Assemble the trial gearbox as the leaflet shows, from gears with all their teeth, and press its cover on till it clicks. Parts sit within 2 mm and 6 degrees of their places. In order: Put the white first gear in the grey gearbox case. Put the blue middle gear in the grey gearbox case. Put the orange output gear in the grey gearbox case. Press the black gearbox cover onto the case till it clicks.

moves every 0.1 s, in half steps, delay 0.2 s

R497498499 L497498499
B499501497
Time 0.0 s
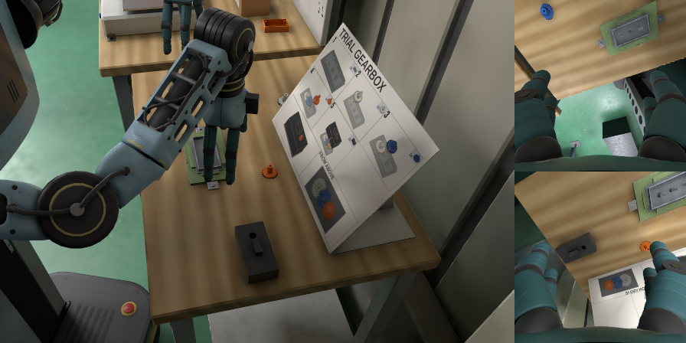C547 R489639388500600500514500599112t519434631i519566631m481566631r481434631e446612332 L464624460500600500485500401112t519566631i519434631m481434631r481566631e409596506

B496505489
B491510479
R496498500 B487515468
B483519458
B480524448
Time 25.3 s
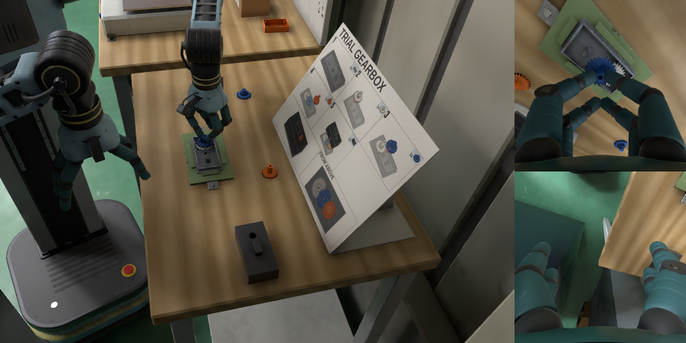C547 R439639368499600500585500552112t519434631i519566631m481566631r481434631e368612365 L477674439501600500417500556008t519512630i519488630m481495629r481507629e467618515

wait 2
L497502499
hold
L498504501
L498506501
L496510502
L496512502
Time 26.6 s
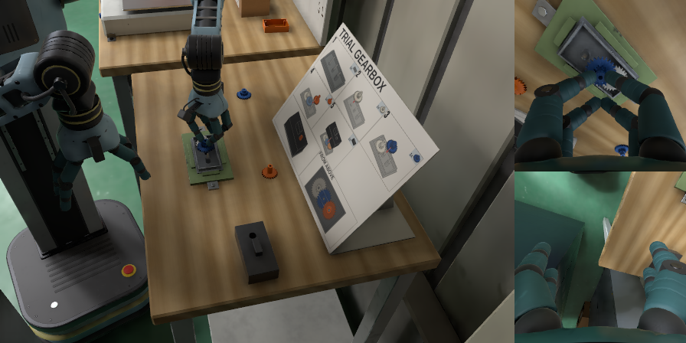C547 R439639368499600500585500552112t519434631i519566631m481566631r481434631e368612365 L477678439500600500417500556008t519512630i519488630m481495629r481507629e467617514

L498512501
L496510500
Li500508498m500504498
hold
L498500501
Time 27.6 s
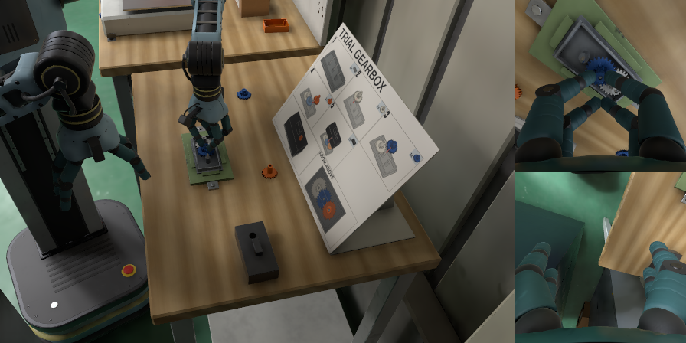C547 R439639368500600500585500552112t519434631i519566631m481566631r481434631e368612365 L477681439501600500417500556008t519512630i519488631m481495629r481507629e468617514

L496490500t500504500i500496500m500496500r500504500
L498474501t500509500i500491500m500488501r500509501
L504458498500496500500t500508500i500492499m500487501r500510501
L527448491500482500500m500489501r500509501
L553446481500464500500m500493501r500506501
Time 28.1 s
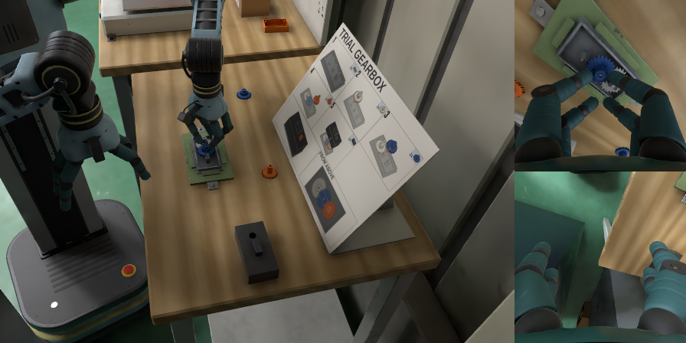C547 R439639368499600500585500552112t519434631i519566631m481566631r481434631e368612365 L477678438501600500417500555021t519518631i519482632m481488630r481513629e468617514

L579462472500444500500i500499500r500504501
L595480468500430500500
L600492466500424500500
L603498467500424500500
L599510468499430498500m500499500
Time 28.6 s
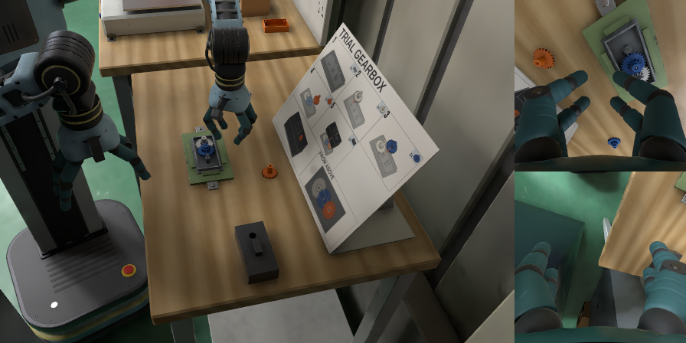C547 R439639368500600500585500552112t519434631i519566631m481566631r481434631e368612365 L491670433499600501403499524028t519522631i519478631m481479631r481521631e473613509

L594522470498440496500e541372410
L567536479498460496500e527414422
L534542488
L509534496
hold
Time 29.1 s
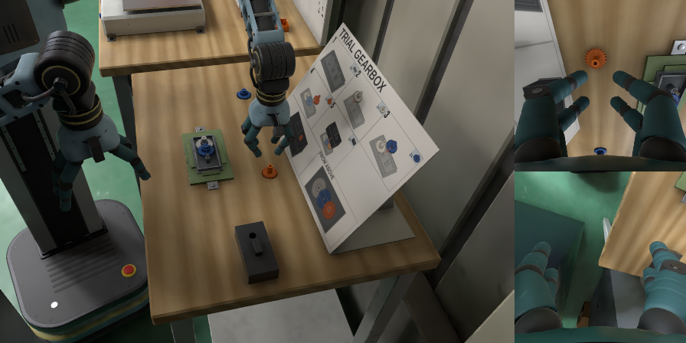C547 R439639368500600500585500552112t519434631i519566631m481566631r481434631e368613365 L510674427499600501402499482028t519522631i519478631m481478631r481521631e483589493

hold
hold
hold
L498506501499498498500t500497500i500504500m500503500r500497500
L498514501499496498500i500505499m500505499r500495499
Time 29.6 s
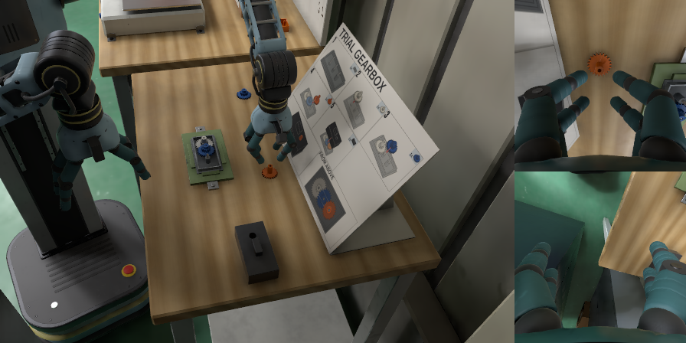C547 R439639368500600500585500552112t519434631i519566631m481566631r481434631e368612365 L511678427500600500402500479028t519522631i519478631m481478631r481521631e484588489

L499524503500494500500i500503500m500503500r500497500
L497530503500494500500t500498499i500504499m500504499r500496499
L496528502t500501500i500499500m500499500r500501500
L496520502t500497500i500504499m500504499r500496499
L498510501t500495499i500508498m500508498r500492498
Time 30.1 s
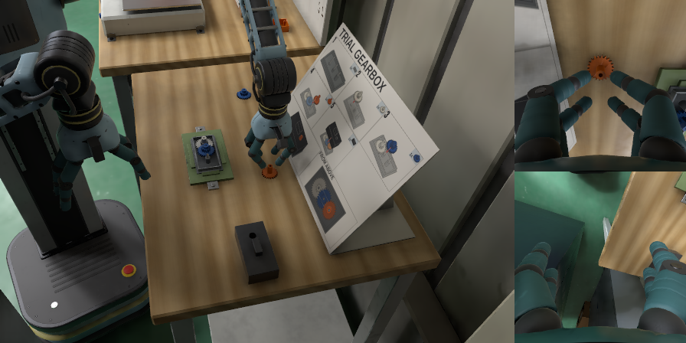C547 R439639368500600500585500552112t519434631i519566631m481566631r481434631e368612365 L511683427500600500403500476020t519519630i519482630m481482630r481517630e485587487

hold
Lt500502501i500497501m500497501r500504501
hold
Lr500507502
Lt500496500i500502501m500502501r500498501
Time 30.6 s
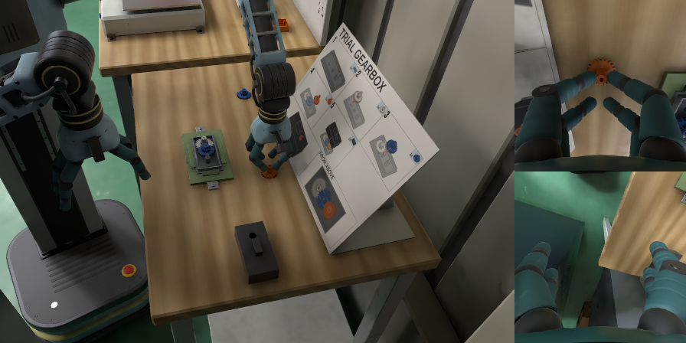C547 R439639368500600500585500552112t519434631i519566631m481566631r481434631e368612365 L511685427500600500403500476011t519515630i519488629m481488629r481512629e485588485

L496498502t500495500
L494498502t500495500
Lt500495500i500505500m500504500r500495500
Lt500498499i500502499m500502499r500498499
Lt500496498i500507497m500507497r500493497
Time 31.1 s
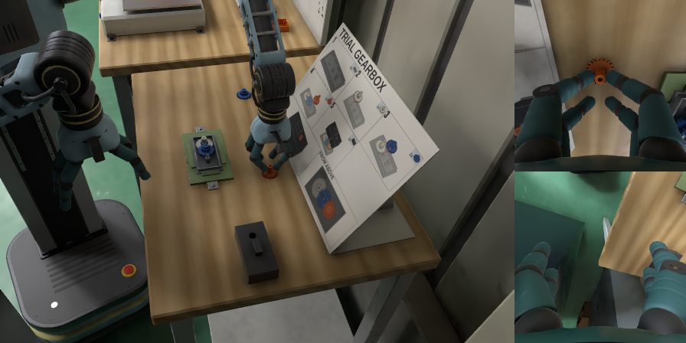C547 R439639368499600500585500552112t519434631i519566631m481566631r481434631e368612365 L511685427500600500403500476011t519513631i519486631m481486631r481514631e485588485

Lt500494497i500510495m500509496r500491496
Li500509496
hold
Li500508497m500503499r500497499
L496494502
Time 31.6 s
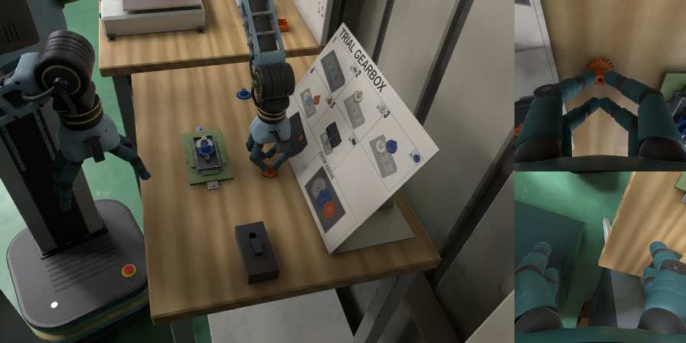C547 R439639368499600500585500552112t519434631i519566631m481566631r481434631e368612365 L511685427500600500403500476007t519511630i519488630m481493628r481506628e485588486

L498480501
L496462502500502500500
L492438501500516500500
L484420502500532500500
L465422505500552500500
L444438510500564500500
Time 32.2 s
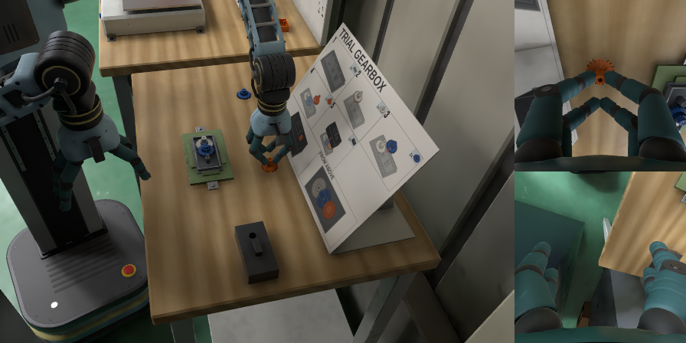C547 R439639368499600500585500552112t519434631i519566631m481566631r481434631e368612365 L511678427500600500402500481007t519511630i519488630m481493628r481507628e484588489

L425464513500572500500
L413484514500574500500e473594550
L407494516503574501500e473580535
L405500517503572501500e475556528
L405504517503566501500e476546525
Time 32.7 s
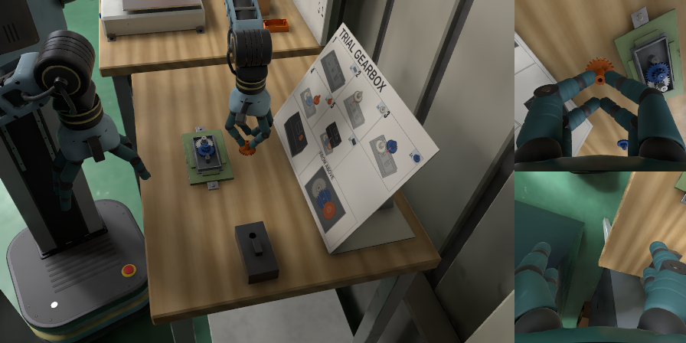C547 R439639368499600500585500552112t519434631i519566631m481566631r481434631e368612365 L500668428500600499403501523007t519511630i519488630m481493628r481507628e479603502

L407512516501554502500e478534520
L430524513501536502500
L456532509
L480526504
hold
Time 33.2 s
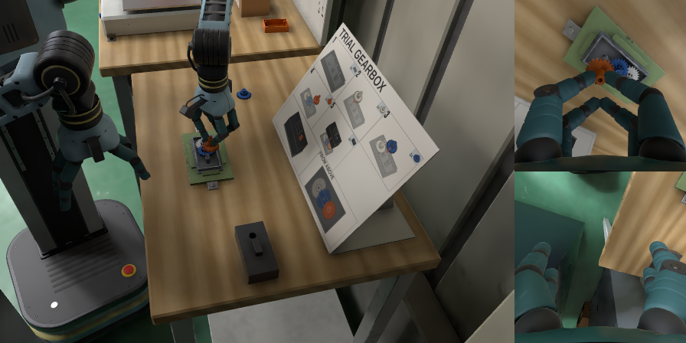C547 R439639368499600500585500552112t519434631i519566631m481566631r481434631e368612365 L480671431500600499423501564007t519511630i519488630m481493628r481507628e474613508

hold
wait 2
L498500501
L497502499
L499504498
L497504499
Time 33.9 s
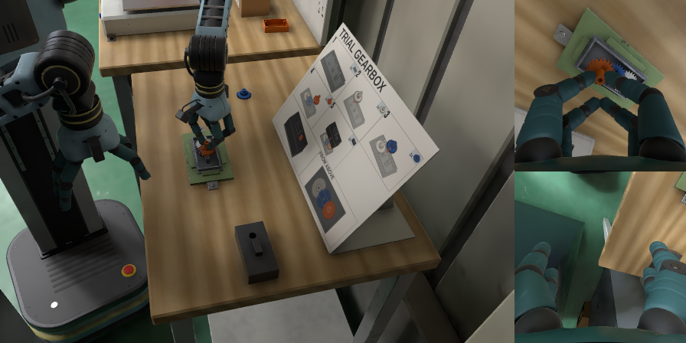C547 R439639368500600500585500552112t519434631i519566631m481566631r481434631e368612365 L479674432499600500424500565007t519511630i519488630m481493628r481507628e474613508

L498506501
L498510501
L498512501
L498512501
L498512501
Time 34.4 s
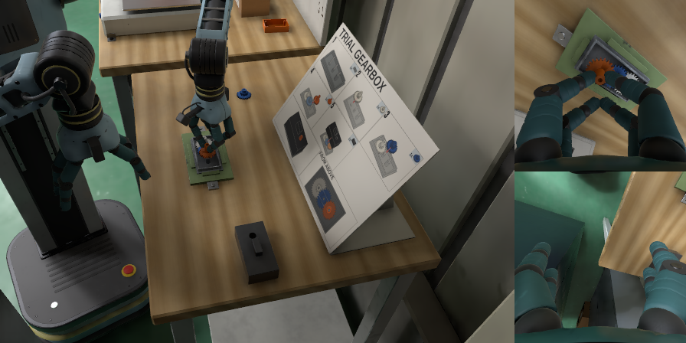C547 R439639368500600500585500552112t519434631i519566631m481566631r481434631e368612365 L479676431499600500424500565007t519511630i519488630m481493628r481507628e474613508

L496512502
L496514502
L496510502
hold
hold
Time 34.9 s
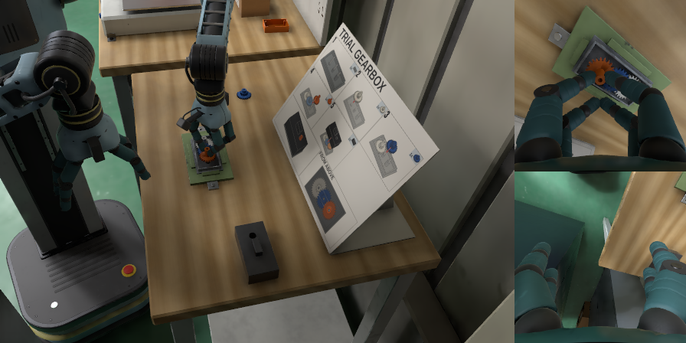C547 R439639368500600500585500552112t519434631i519566631m481566631r481434631e368612365 L479679431499600500424500565007t519511630i519488630m481493628r481507628e475612507

hold
Lt500498499i500504499m500501499r500499499
L498498501t500501500i500499500m500499500r500501500
L498494501t500503500i500498500m500498500r500502500
L498490501t500504500i500496500m500496500r500504500
L498478501t500510500i500490500m500489501r500511501
L498462501i500492501m500488502r500512502
L496438502t500506501i500494501m500489502r500511502
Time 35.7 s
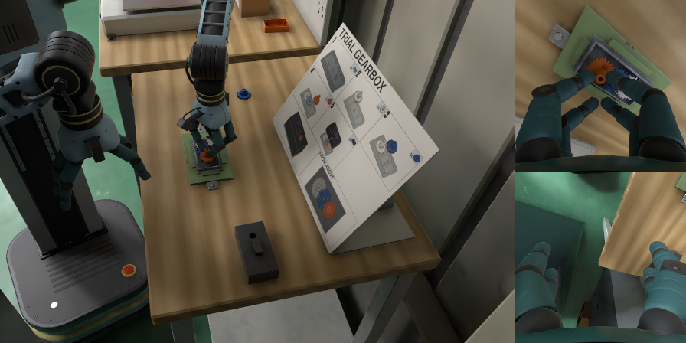C547 R439639368499600500585500552112t519434631i519566631m481566631r481434631e368612365 L479678431499600500424500565012t519514630i519486630m481491628r481508628e475612507

L496420502501500497500
L496422502i500498500m500496501r500504501
L498438501
L497462499
Lr500501500
